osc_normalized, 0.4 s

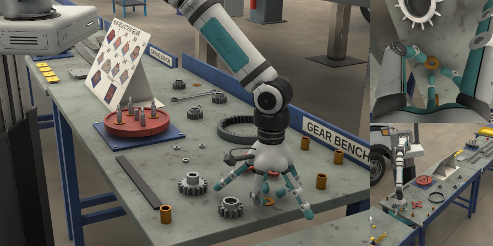R 692 -214 9, 0 0 -100, 42 91 0, 42, tips 0 -29 133, 113 -37 129, 17 24 133, -17 24 133, -113 -37 129. Base. Camera 674 -1201 584, -16 92 -37, 99 17 -2

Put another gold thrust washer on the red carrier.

[-0.005, 0.005, -0.069, -0.013, 0.006, 0.000, 0.64, 0.000, 0.053, -0.004, 0.000, 0.000, 0.000, -0.028, -0.038, 0.000, 0.028, -0.044, 0.000, 0.000, 0.000, 0.000, 0.000, 0.000, 0.000]
